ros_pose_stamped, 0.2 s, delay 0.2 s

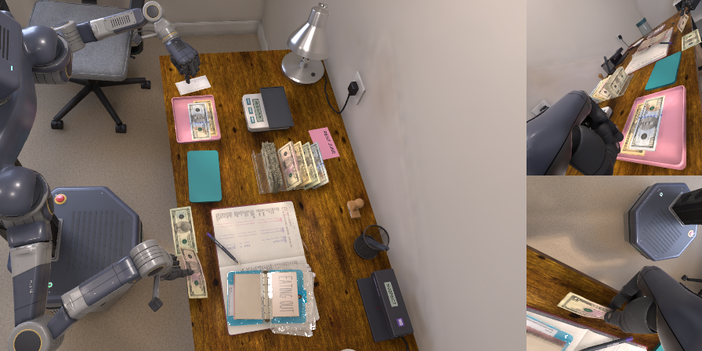R 447 -324 76, 77 12 -63, -64 12 -76, 0, tips 14 42 125, 16 54 126, 6 44 69, -9 41 61, -21 40 56. L 460 341 97, 26 -34 -91, -57 71 -42, 0, tips 21 -44 80, 17 -48 124, 6 -43 75, -10 -41 66, -22 -39 60. Base. Camera 447 -671 1317, 17 46 -87, 99 -9 14
right_pose: {position: {x: 0.4472, y: -0.3242, z: 0.0764}, orientation: {x: -0.616, y: 0.659, z: -0.244, w: 0.355}}
right_gripper: {position: 0.0000}
right_thumb: {thumb_x: 0.0144, thumb_y: 0.0418, thumb_z: 0.1255}
right_index: {index_x: 0.0164, index_y: 0.0539, index_z: 0.1261}
right_middle: {middle_x: 0.0064, middle_y: 0.0439, middle_z: 0.0694}
right_ring: {ring_x: -0.0095, ring_y: 0.0408, ring_z: 0.0614}
right_little: {little_x: -0.0215, little_y: 0.0396, little_z: 0.0558}
left_pose: {position: {x: 0.4601, y: 0.3409, z: 0.0970}, orientation: {x: -0.322, y: 0.921, z: -0.207, w: 0.066}}
left_gripper: {position: 0.0000}
left_thumb: {thumb_x: 0.0209, thumb_y: -0.0438, thumb_z: 0.0803}
left_index: {index_x: 0.0172, index_y: -0.0475, index_z: 0.1244}
left_middle: {middle_x: 0.0062, middle_y: -0.0432, middle_z: 0.0746}
left_ring: {ring_x: -0.0102, ring_y: -0.0406, ring_z: 0.0663}
left_little: {little_x: -0.0223, little_y: -0.0386, little_z: 0.0598}
base: {forward: 0.0000, left: 0.0000, turn_left: 0.000}

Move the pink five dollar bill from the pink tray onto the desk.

right_pose: {position: {x: 0.4432, y: -0.3465, z: 0.0390}, orientation: {x: -0.598, y: 0.641, z: -0.277, w: 0.393}}
right_thumb: {thumb_x: 0.0150, thumb_y: 0.0488, thumb_z: 0.1232}
right_index: {index_x: 0.0177, index_y: 0.0460, index_z: 0.1236}
right_middle: {middle_x: 0.0064, middle_y: 0.0438, middle_z: 0.0699}
right_ring: {ring_x: -0.0095, ring_y: 0.0409, ring_z: 0.0612}
right_little: {little_x: -0.0211, little_y: 0.0397, little_z: 0.0564}
left_pose: {position: {x: 0.4601, y: 0.3412, z: 0.0969}, orientation: {x: -0.322, y: 0.921, z: -0.208, w: 0.066}}
left_thumb: {thumb_x: 0.0218, thumb_y: -0.0438, thumb_z: 0.0803}
left_index: {index_x: 0.0165, index_y: -0.0484, index_z: 0.1247}
left_middle: {middle_x: 0.0062, middle_y: -0.0432, middle_z: 0.0745}
left_ring: {ring_x: -0.0099, ring_y: -0.0406, ring_z: 0.0671}
left_little: {little_x: -0.0223, little_y: -0.0387, little_z: 0.0598}
